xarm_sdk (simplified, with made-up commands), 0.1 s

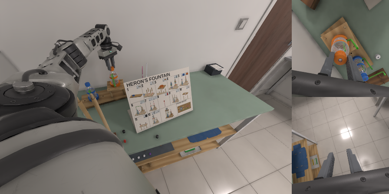R 338 -446 403, 47 -33 -82, -57 -82 0, 31. L 389 675 241, 0 0 -100, -95 -31 0, 29. Base. Head 45 43. Camera 98 58 574, 51 51 -69, 71 -71 0
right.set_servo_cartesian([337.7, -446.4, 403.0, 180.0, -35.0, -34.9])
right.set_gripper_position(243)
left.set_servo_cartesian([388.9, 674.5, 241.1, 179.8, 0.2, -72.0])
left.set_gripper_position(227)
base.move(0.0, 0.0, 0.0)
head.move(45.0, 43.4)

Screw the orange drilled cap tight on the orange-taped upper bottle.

right.set_servo_cartesian([337.7, -446.2, 403.1, 180.0, -35.0, -34.9])
left.set_servo_cartesian([388.8, 674.7, 240.1, 179.3, 0.5, -97.2])
left.set_gripper_position(193)
head.move(44.8, 43.5)
